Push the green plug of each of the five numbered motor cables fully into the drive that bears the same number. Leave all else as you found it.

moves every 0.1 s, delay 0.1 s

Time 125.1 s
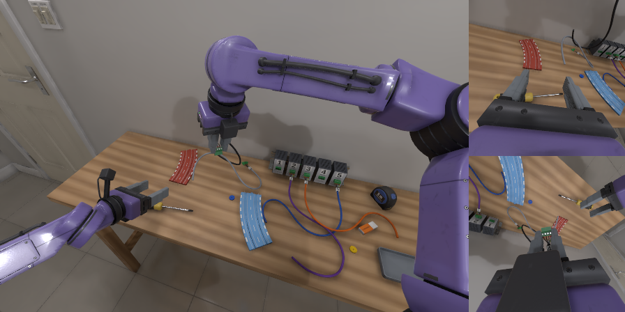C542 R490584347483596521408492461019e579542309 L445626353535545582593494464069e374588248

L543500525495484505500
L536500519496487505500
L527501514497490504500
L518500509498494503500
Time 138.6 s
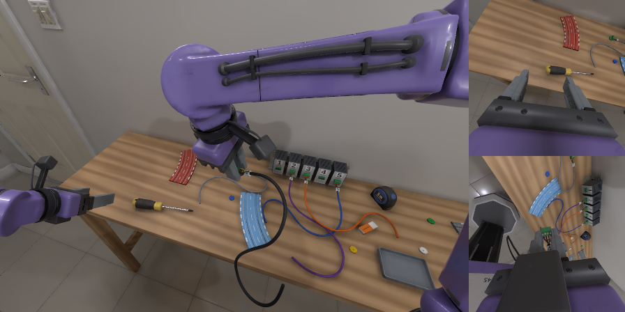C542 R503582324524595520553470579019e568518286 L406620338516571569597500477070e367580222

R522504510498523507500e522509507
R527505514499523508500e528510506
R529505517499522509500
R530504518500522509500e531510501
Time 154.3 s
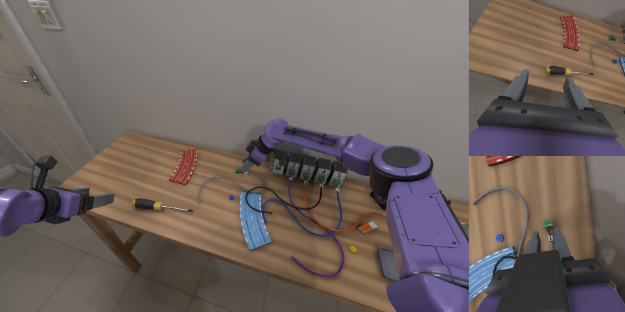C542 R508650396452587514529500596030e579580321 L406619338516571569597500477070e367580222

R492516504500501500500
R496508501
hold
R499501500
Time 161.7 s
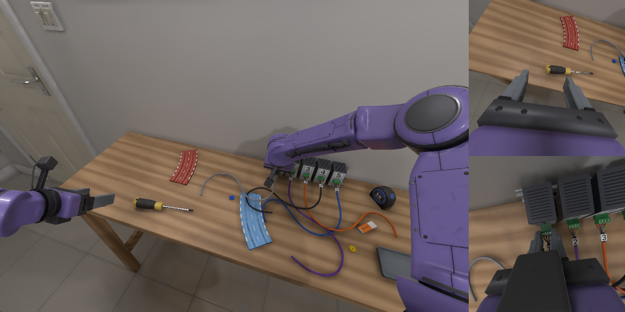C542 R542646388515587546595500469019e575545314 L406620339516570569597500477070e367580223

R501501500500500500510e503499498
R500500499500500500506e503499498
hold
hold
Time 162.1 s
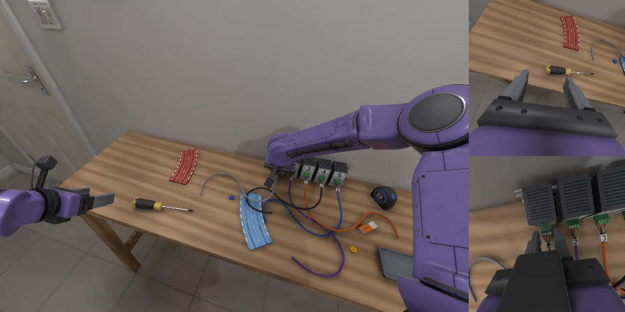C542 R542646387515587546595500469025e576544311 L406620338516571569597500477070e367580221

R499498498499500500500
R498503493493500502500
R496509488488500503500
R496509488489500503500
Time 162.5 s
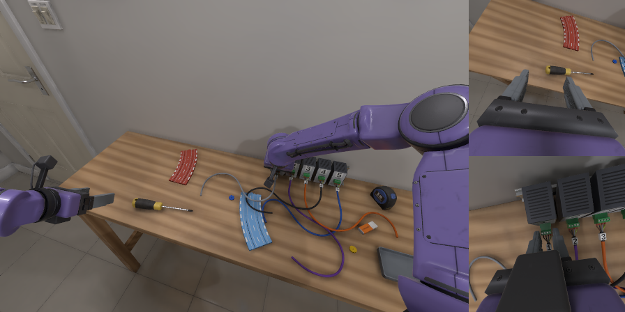C542 R542646386514589543595500469025e577545312 L406619338516571569597500477070e367580222

R498507492493500502500
hold
hold
hold
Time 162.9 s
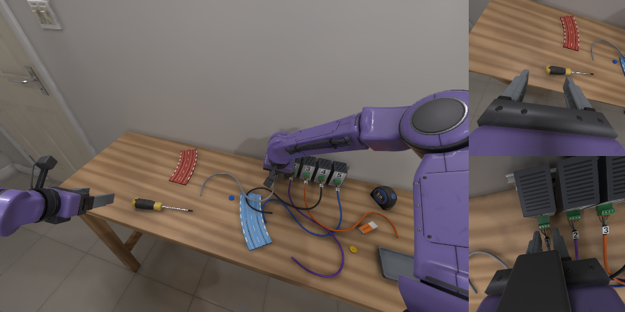C542 R541648383512593535595499469025e578547312 L406620338516571569597500477070e367580222

hold
R500500500500500500489
hold
hold
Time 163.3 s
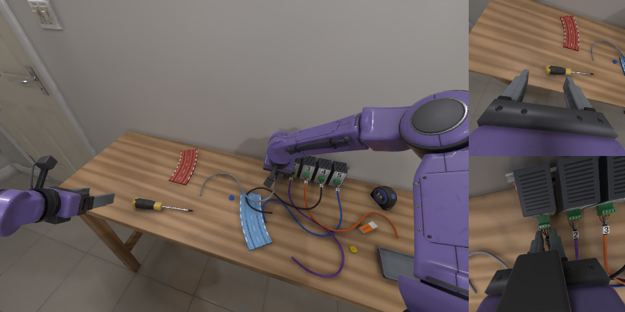C542 R541648383512593535595499469017e578547312 L406620338516571569597500477070e367580222

hold
R501499502500500500496
R502499505501500500500
R503499508
R503499511502500500500
R504500514
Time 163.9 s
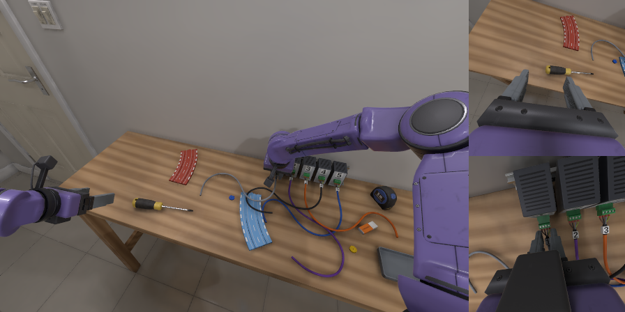C542 R541648384512593535595500469017e578547313 L406619338516570569597500477070e367580223

R505502515503500499500
R505503516503500499504
R506503516
R506503517
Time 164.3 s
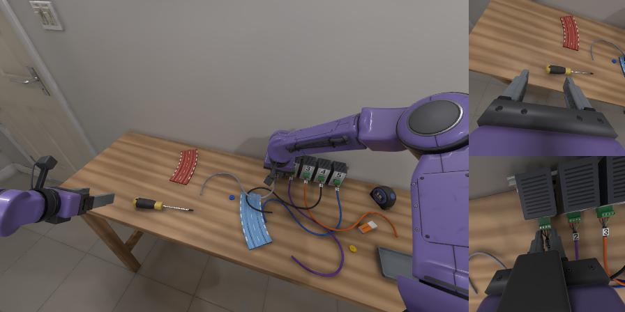C542 R541648386512593535595499469017e578548315 L406619339516570569597500477070e368580223

hold
hold
hold
hold
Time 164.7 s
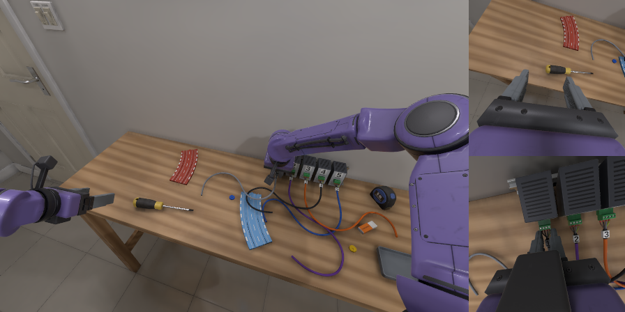C542 R542648387512593535595499469017e578549315 L406619339516570569597500477070e368580223

hold
R503501508502500500500
R501500503500500500500
R500500500
R499500498
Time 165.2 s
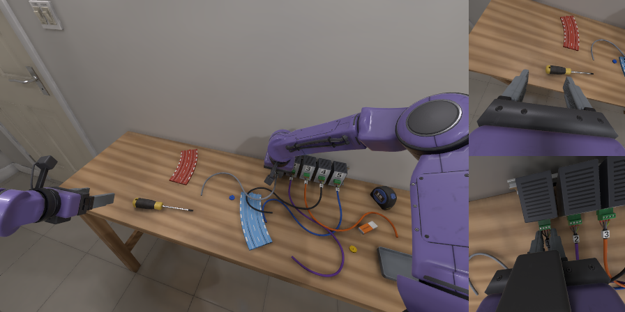C542 R541648385512593535595499469017e578548313 L406620338516571569597500477070e367580222

hold
R500500498
hold
R500500499500500500510
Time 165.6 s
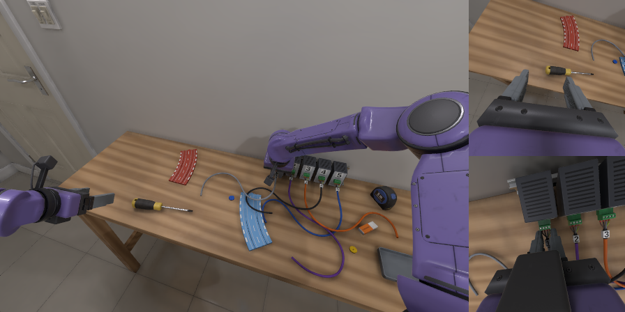C542 R541648385512593536595500469017e577547313 L406620338516571569597500477070e367580222

R500500499500500500509
R500498499500500500505
R499492495e506497496
R497483491500500500505
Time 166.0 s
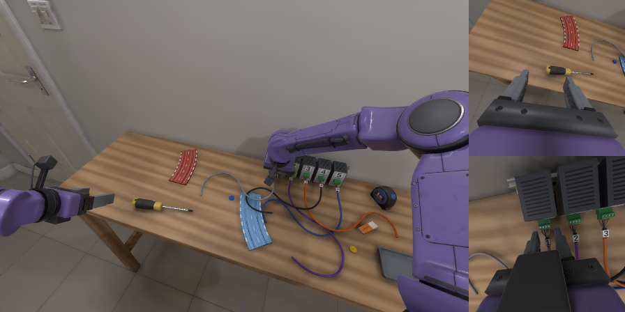C542 R541647384512593536595499469032e578547312 L406620338516571569597500477070e367580222

R496477487
R495475486500500500503
R496479487
R497484491
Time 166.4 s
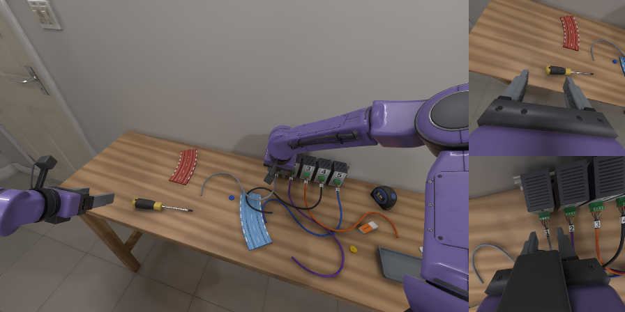C542 R540639380512593536595500469040e580542309 L406619338516571569597500477070e367580222

R498490494
hold
hold
hold
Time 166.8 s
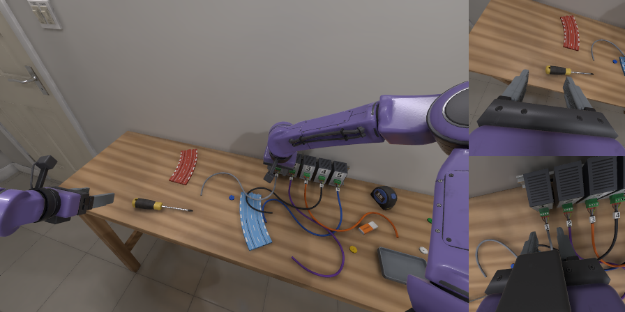C542 R539637378512593536595499469040e580540307 L406619338516571569597500477070e367580222

hold
R495492488497496501500
R489485475495492502510e515494489
R483481461492487502500e520492485
R480484453490484502515e521494486
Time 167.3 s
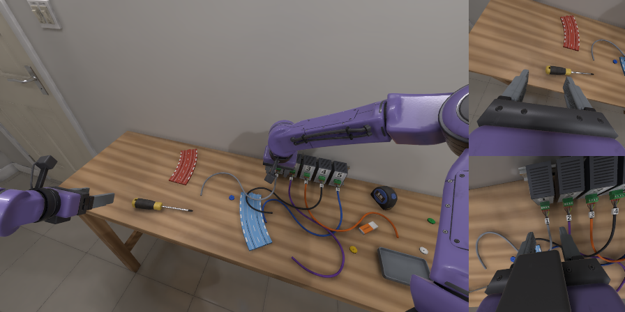C542 R536633372508594532597500477050e584538304 L406619338516571569597500477070e367580222

R478490449488482502500e518497488
R478496449487481502514e515500492
R479499449487480501500e511502495
R479500449487480500513e507502497
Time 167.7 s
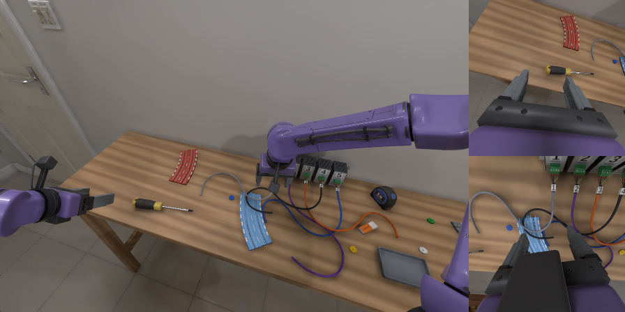C542 R529631355500598520600500498079e589538301 L406620338516571569597500477070e367580222

R479503447487480499500e503502500
R479507445488482499500e498501502
R480513448491486499500e493500505
R482518454494491499500
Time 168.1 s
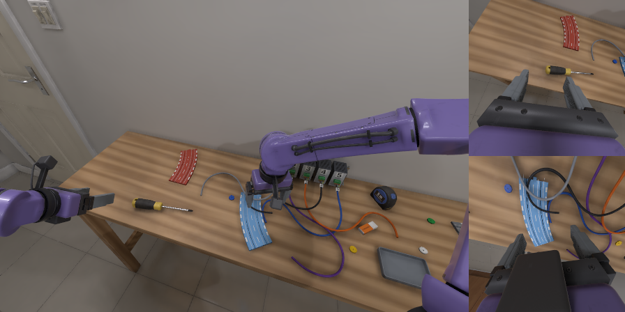C542 R522633337499600507598500519092e589538301 L406620338516571569597500477070e367580222

R486518464496495500500
R490516474497497500500
R494510484
R497506492
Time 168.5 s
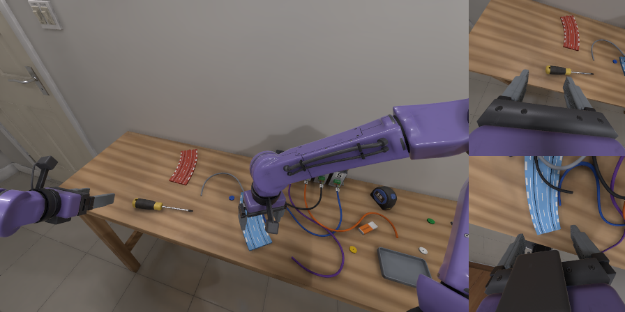C542 R518638327499600503597500524092e585537303 L406620338516571569597500477070e367580222

R499502497
hold
hold
R499514501
R499529503501500500500e489511513
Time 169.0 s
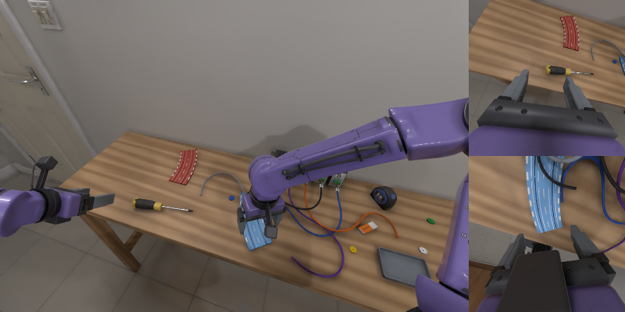C542 R518639326499600503597500524092e585538303 L406620338516571569597500477070e367580222

R499540504e485516518
R500541504e485518518
R500535502e486514515
R500528501e489512512
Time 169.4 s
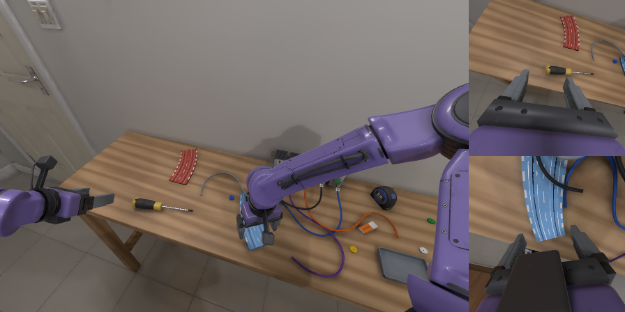C542 R517651327499600503597500524092e579543309 L406620338516571569597500478070e367580222

R500518500e493508508
Re497505504
R500503500
hold
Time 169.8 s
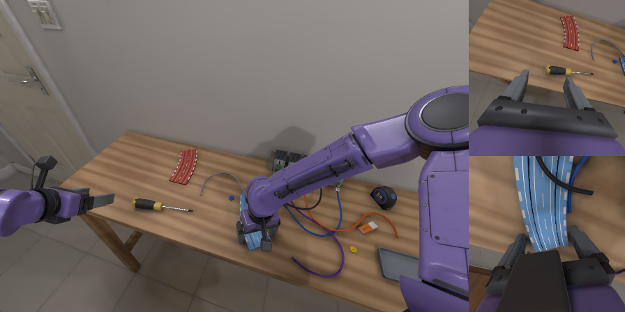C542 R517658327499600504597500524092e577545311 L406620338516571569597500477070e367580222

hold
R500500500500500500496
hold
R500500500500500500496
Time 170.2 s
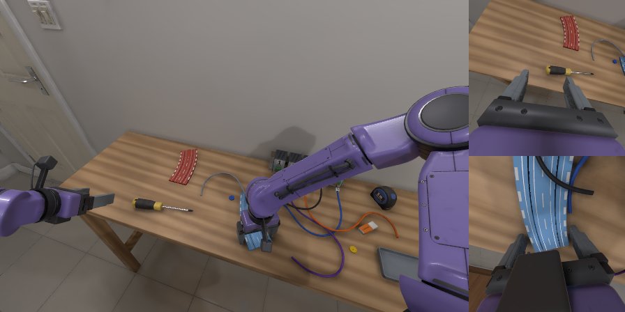C542 R517658327499600504597500524088e577545312 L406620338516571569597500477070e367580222

hold
R500500500500500500496
hold
R500500500500500500496
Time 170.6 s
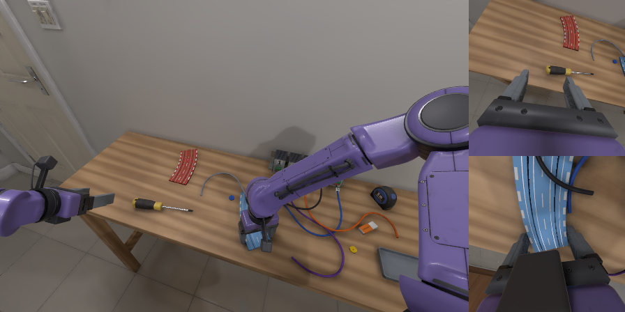C542 R517658327499600504597500524080e577545312 L406620338516571569597500477070e367580222

hold
R500500500500500500496
hold
R500500500500500500496
R500500500500500500505
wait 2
R502500500500502500490
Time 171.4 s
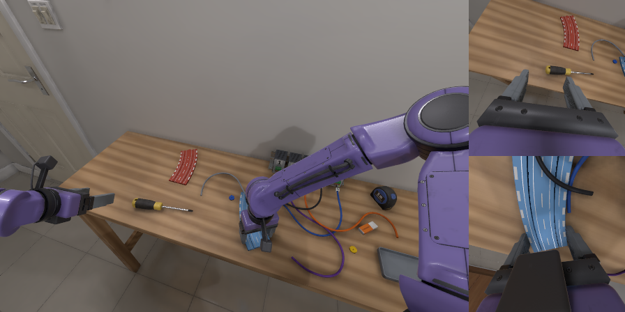C542 R517658327499600504597500524075e577545312 L406620338516571569597500477070e367580222

R504499499500505499500
R505499498500507499500
R505499498500508500500
R505500498500508500500
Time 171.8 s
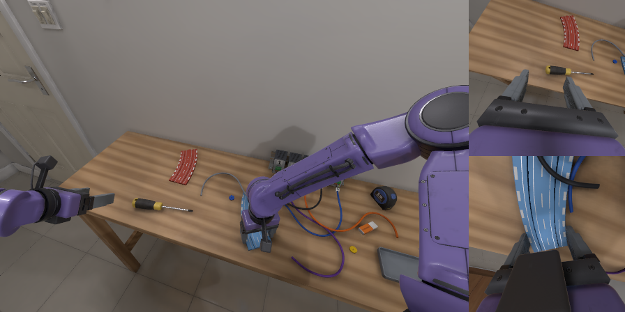C542 R518658327500600504598500519075e577544311 L406620338516571569597500477070e367580222

R505500498500509500500
R505500498500509500500
R504500498500509500500
R504499498500508500500e502498498
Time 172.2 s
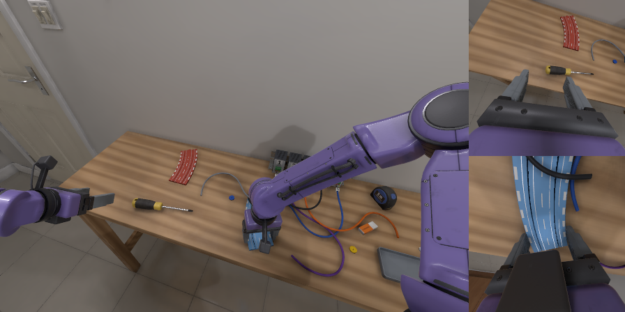C542 R520658326500600504600500509075e577543310 L406620338516571569597500477070e367580222

R504499498500508500500e502499498
R504499498500508500500
R504500498500507500500
hold
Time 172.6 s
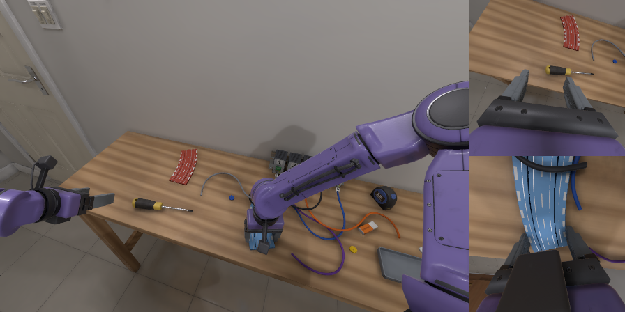C542 R521657326500600503600500499075e578542309 L406620338516571569597500477070e367580222

R502500499500503500517
hold
hold
hold
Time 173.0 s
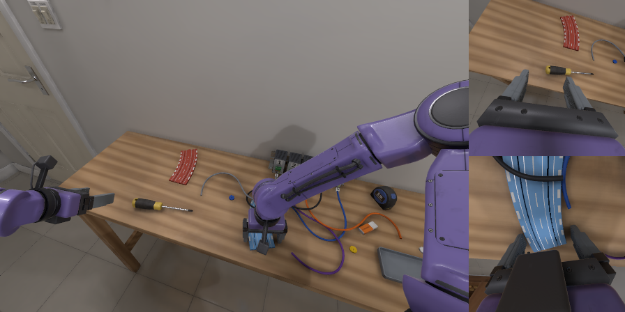C542 R522657325500600503600500496092e578542309 L406619338516571569597500477070e367580222

hold
hold
R500484500
R499468501e514487485
R496450507502500501500e520482478
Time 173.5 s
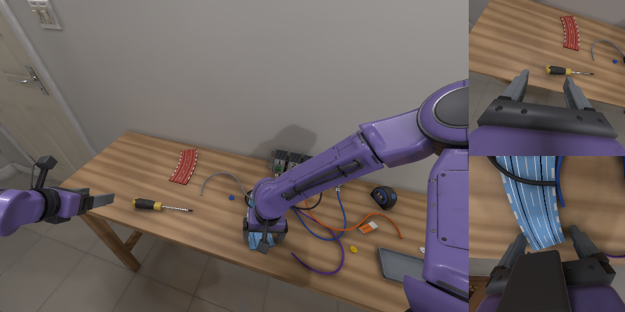C542 R522653325500600504600500496092e580539307 L406620338516571569597500477070e367580222

R492444514504500502500e519483478
R484448530507500504500e511487484
R477457545510500506500e501492493
R472465557513501507500e493497501
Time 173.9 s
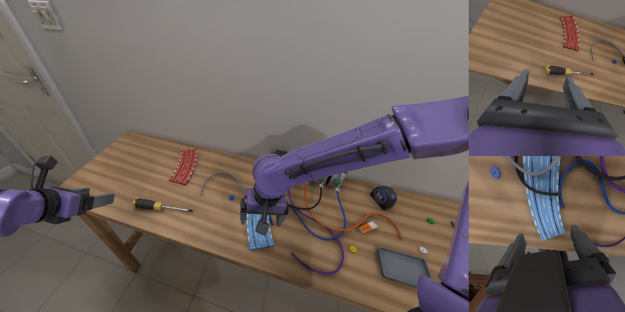C542 R517636334496599511600504496092e584535302 L406619338516571569597500477070e367580222

R470470560514501508500
R472474556514501508500
R475476550512501507500
R480481540510501506500e490502506
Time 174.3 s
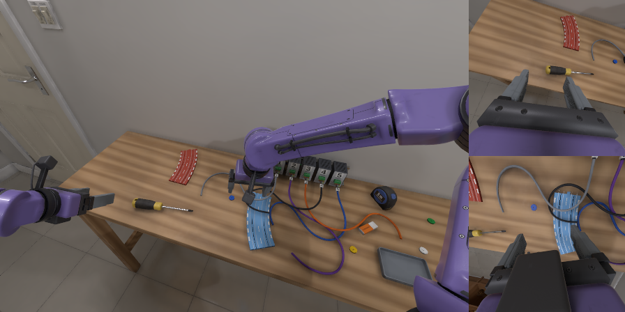C542 R508626353488596526599514496092e580535303 L406620338516571569597500478070e367580222

R485485531508501505500e493503505
R491492519
hold
hold
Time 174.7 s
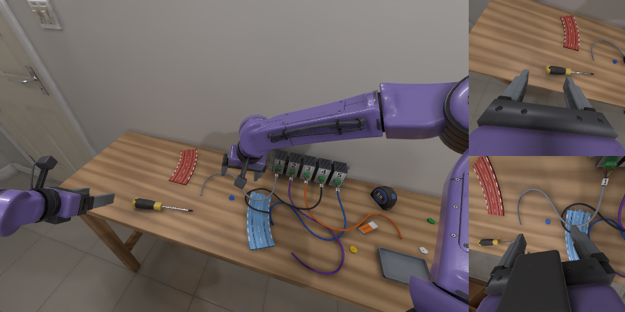C542 R504623361484593532598518496092e578535304 L406620338516571569597500477070e367580222

hold
hold
hold
hold
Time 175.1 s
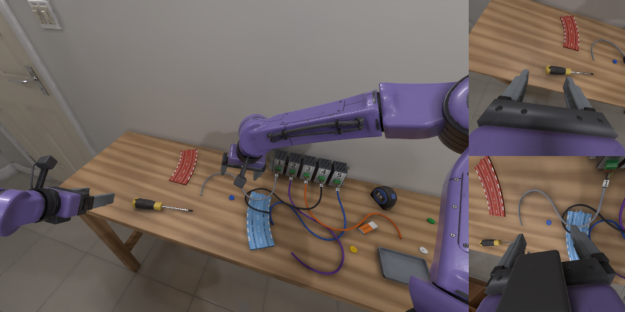C542 R504623361484593532598518496092e578535304 L406620338516571569597500477070e367580222

hold
hold
hold
hold
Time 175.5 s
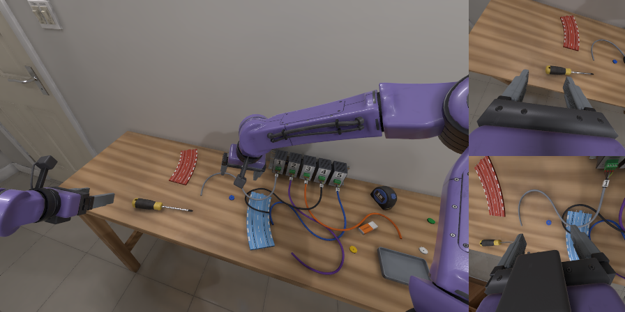C542 R504623361484593532598518496092e578535304 L406620338516571569597500477070e367580222

done
